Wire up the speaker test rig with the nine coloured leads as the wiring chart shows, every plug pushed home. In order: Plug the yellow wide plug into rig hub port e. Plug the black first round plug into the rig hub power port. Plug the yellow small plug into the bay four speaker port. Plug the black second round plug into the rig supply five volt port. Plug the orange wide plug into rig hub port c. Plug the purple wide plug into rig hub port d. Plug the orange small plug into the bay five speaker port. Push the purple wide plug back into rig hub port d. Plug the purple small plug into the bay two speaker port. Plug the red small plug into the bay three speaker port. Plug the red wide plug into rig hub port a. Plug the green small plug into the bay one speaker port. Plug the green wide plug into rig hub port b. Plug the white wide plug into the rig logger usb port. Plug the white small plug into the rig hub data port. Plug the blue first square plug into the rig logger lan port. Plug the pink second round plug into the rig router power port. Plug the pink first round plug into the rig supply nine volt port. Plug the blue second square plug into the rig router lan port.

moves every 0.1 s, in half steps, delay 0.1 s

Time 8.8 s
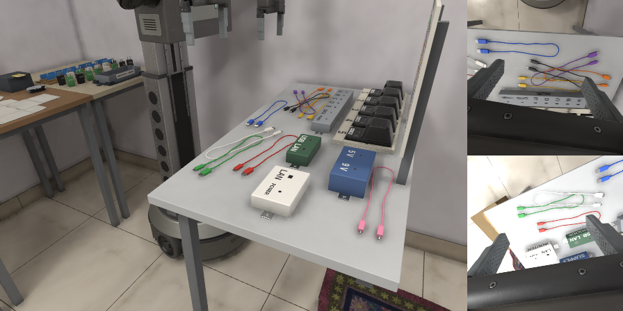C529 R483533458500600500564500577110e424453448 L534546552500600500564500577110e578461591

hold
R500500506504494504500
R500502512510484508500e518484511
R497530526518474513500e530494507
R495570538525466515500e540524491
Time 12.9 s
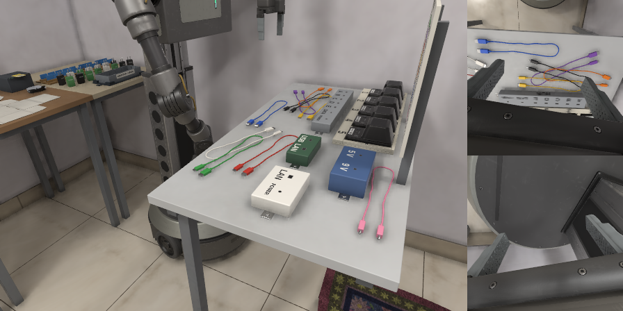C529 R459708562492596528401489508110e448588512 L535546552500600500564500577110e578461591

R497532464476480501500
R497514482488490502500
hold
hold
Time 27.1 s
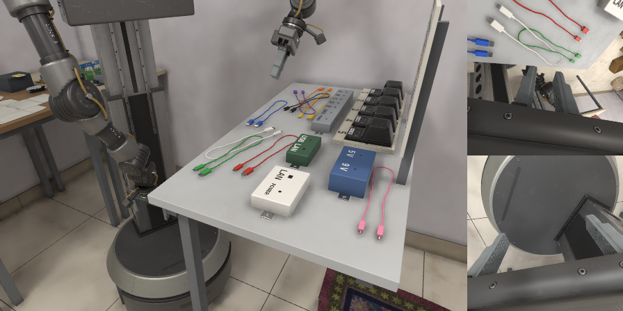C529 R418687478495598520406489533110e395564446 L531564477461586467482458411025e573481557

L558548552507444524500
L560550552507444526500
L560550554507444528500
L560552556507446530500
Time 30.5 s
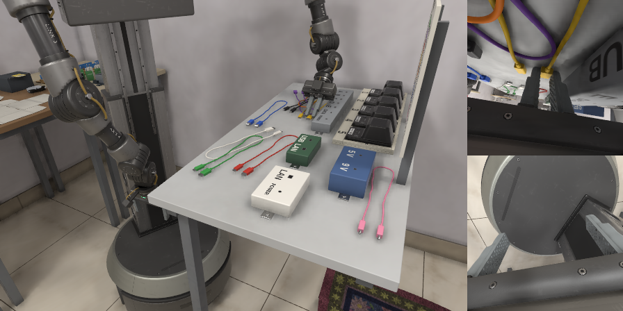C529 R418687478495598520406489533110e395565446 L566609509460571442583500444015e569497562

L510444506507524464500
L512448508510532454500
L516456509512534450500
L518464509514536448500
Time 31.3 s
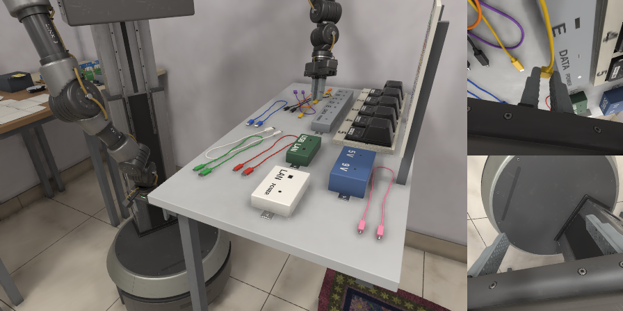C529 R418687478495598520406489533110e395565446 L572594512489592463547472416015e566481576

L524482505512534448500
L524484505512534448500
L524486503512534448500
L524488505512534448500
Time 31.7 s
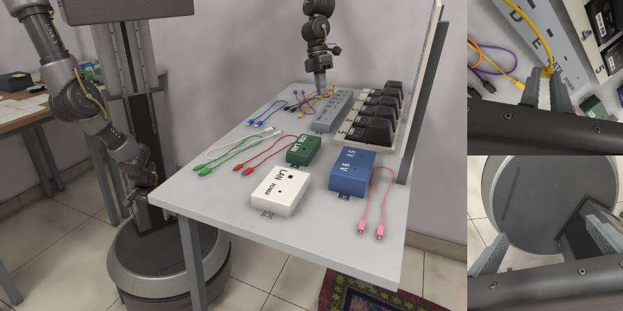C529 R418687478495598520406489533110e395565446 L577590513517594471510469406015e564480579

L524490505512534448500
L524494503510534448500
L524498501510534448500
L524502499510534448500
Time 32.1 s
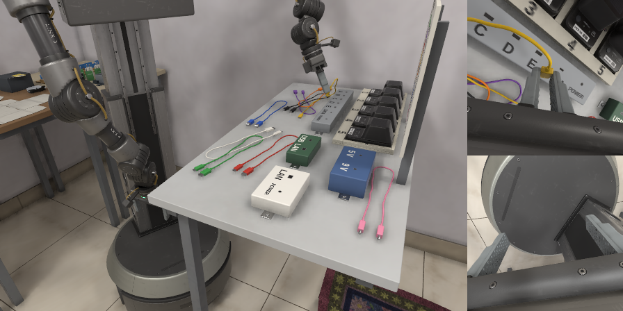C529 R418687478495598520406489533110e395565446 L582588514542586471478478405015e565481578

L524508499510534450500
L524514499510530454500
L520524499507522466500e507558466
L514528497505512478500e505552470
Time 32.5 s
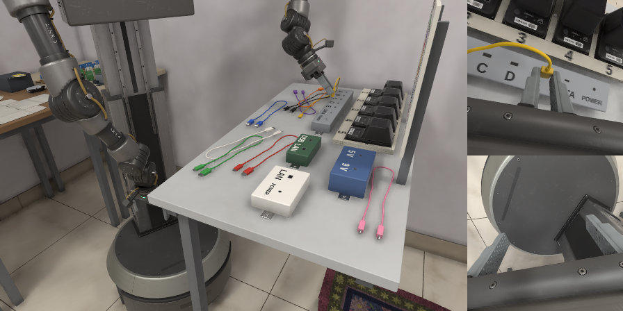C529 R418687478495598520406489533110e395565446 L586590514560572466454496411015e567489572

L506522498500506490500
hold
hold
L498500500500500500500
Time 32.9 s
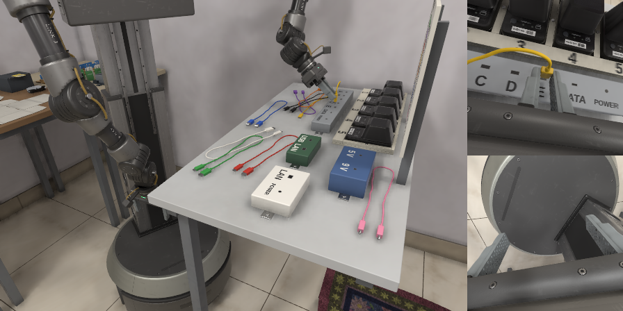C529 R418687478495598520406489533110e395565446 L588593514563568464451500413015e567493570

hold
hold
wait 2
L502500496500500502500
L504502496502500504500
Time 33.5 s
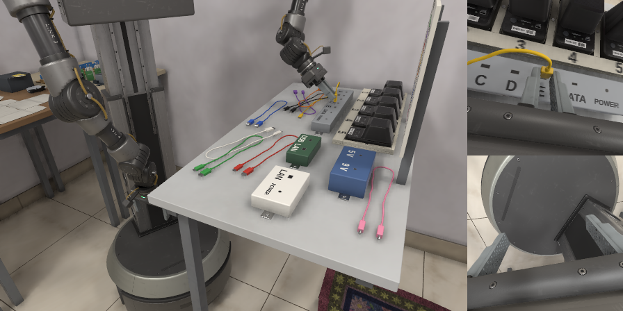C529 R418687478495598520406489533110e395565446 L587594514563568464451500413015e567493569

L504506496
L502510498
L500512500
L500512500
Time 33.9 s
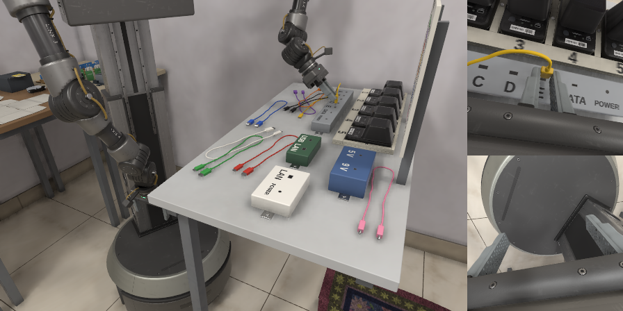C529 R418687478495598520406489533110e395565446 L588595513562570465451500413015e568493569

L498510500
L498510500
L500510500
L500514500
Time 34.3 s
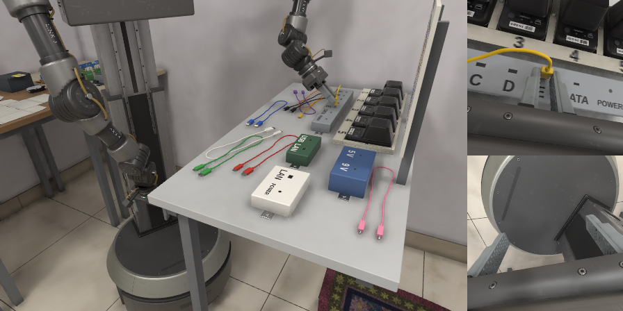C529 R418687478495598520406489533110e395564446 L588597513562570464451500413015e568495568

L500516500
L500520500
L500520500
L500524500
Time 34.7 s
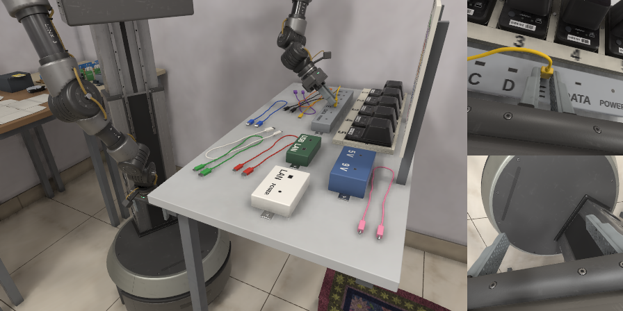C529 R418687478495598520406489533110e395565446 L588598513563569464451500413015e568497567

L500520500
L502502500
hold
hold
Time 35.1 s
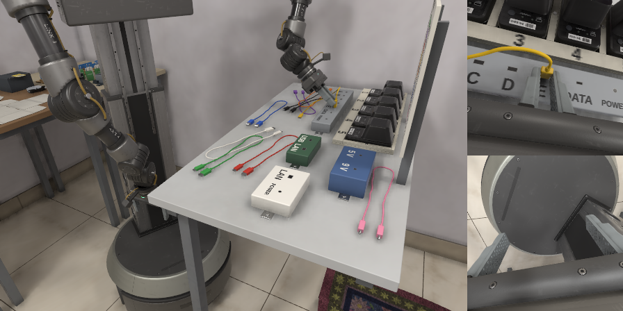C529 R417687478495598520406489533110e395565446 L588599513563569464451500413015e568496567

L500502500500500500500
hold
hold
L500500500
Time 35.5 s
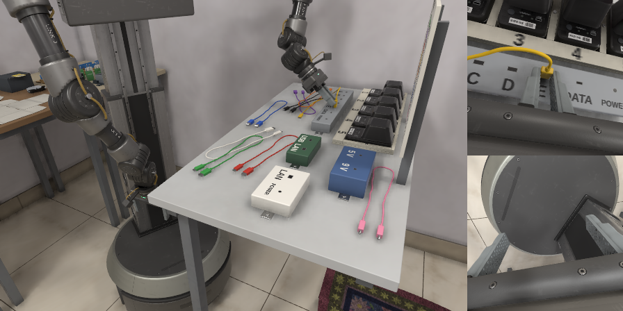C529 R418687478495598520406489533110e395565446 L588599513563569464451500413015e568497567

L500498500
hold
hold
hold
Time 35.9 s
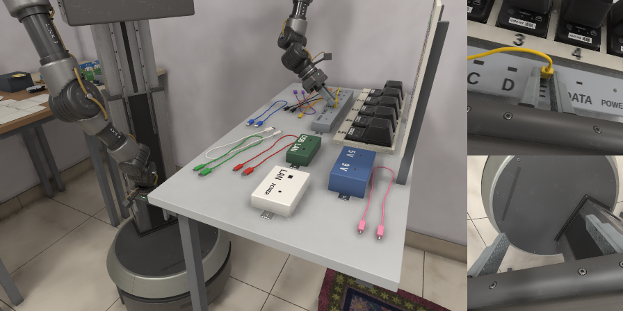C529 R418687478495598520406489533110e395565446 L588599513562570465451500413015e568496567

L500498500500500500510
hold
hold
hold
L498496500
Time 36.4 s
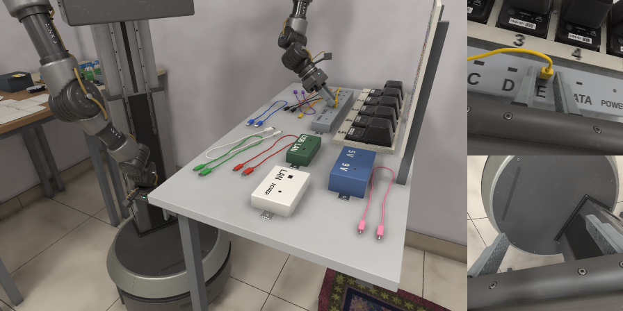C529 R418687478495598520406489533110e395564446 L588598513562570465451500413025e568496567

L488470506500498504500
L476442513500494512500
L465422521497486524500
L457418522495480536500
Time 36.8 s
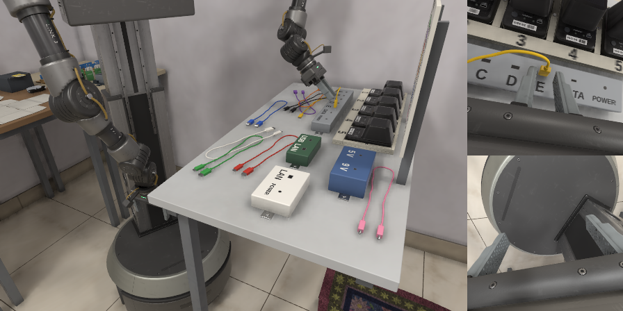C529 R418687478495598520406489533110e395565446 L585591515559573466453497412025e567491571

L455426524492474546500
L455436524494470552497
L457452526494468554500
L459464527496466556500
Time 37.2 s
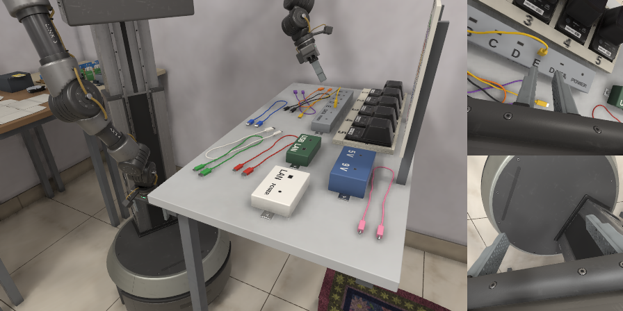C529 R418687478495598520406489533110e395565446 L576576519538588471476479405022e559472587

L461478525496466558500
L463488521496466556500
L465500517494466556500
L465508515494466556500
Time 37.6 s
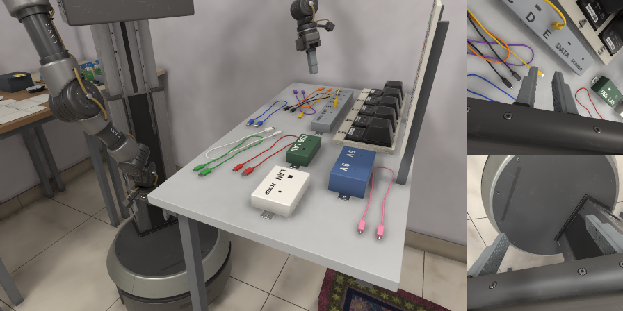C529 R418687478495598520406489533110e395565446 L569573523514595473503472404022e557468590

L466516513494468556500
L468522513494468556500
L470530511494468554500
L470538511494468554500
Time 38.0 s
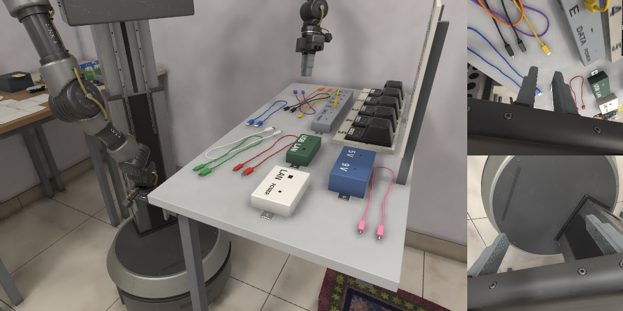C529 R418687478495598520406489533110e395565446 L562578526481593467538476411022e558469589

L472550509492468554500
L474558507492468554500
L478570505494468552500
L482578503494470548500
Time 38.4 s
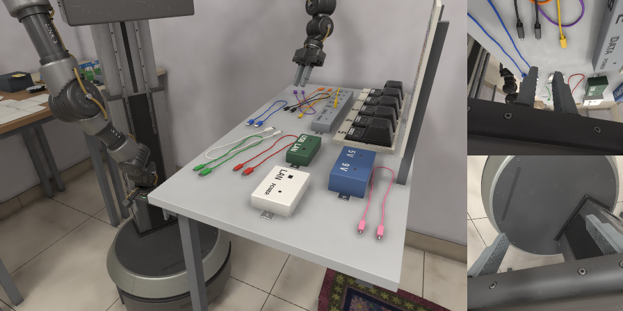C529 R418687478495598520406489533110e395565446 L557587527460581458560489421022e561474585

L486574503497478534500
L490562504497490518500
L494540502498496506500
hold
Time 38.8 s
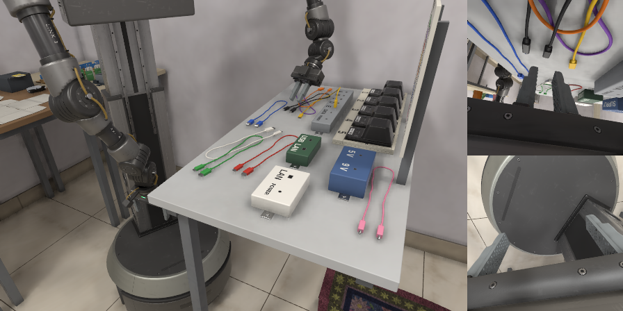C529 R418687478495598520406489533110e395565446 L555601528450571450571501429022e566487574

hold
hold
L498516498500498498500
L496530496
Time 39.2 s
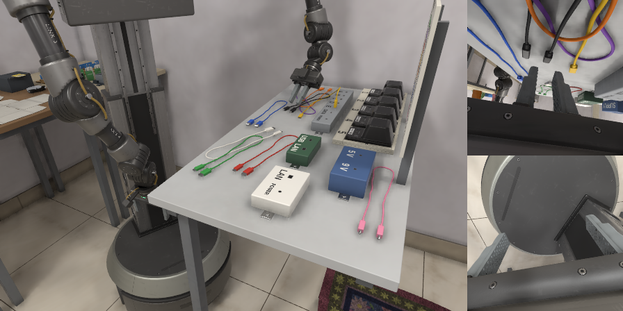C529 R418687478495598520406489533110e395565446 L555602528450570450571500430022e567489573

L494536498500498498500
L498530498
L498518500
hold
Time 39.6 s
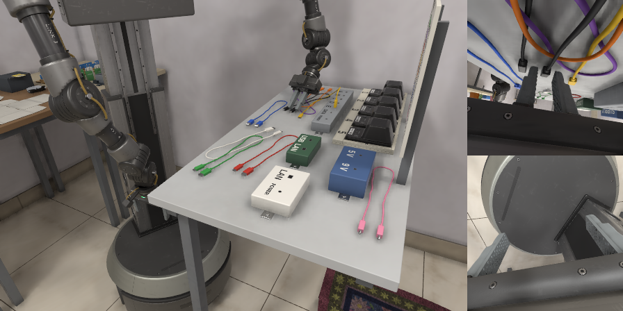C529 R418687478495598520406489533110e395565446 L554608527451571449572500430022e567494570

hold
L500500500500500500478
hold
hold
hold
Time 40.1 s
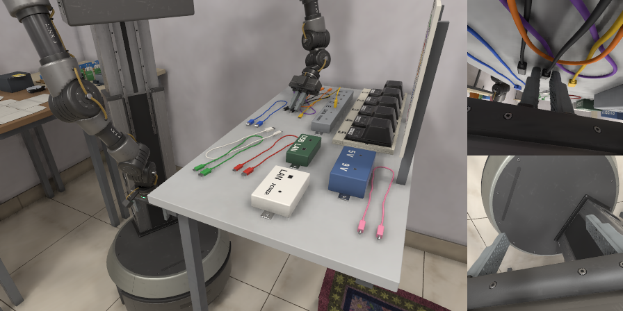C529 R418687478495598520406489533110e395565446 L554609527451571449572499430010e567494570

hold
hold
L500470500
L500436500502500498500
L502404498502508488500
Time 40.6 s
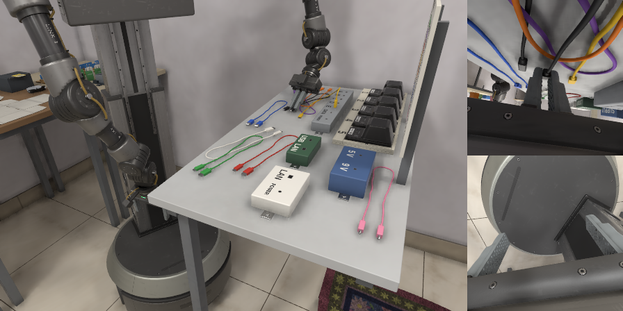C529 R418687478495598520406489533110e395565446 L554603527452571449572499431010e567489573

L500392494503516478500
L502392488503526466500
L505402480505532458500
L511422470508534454500
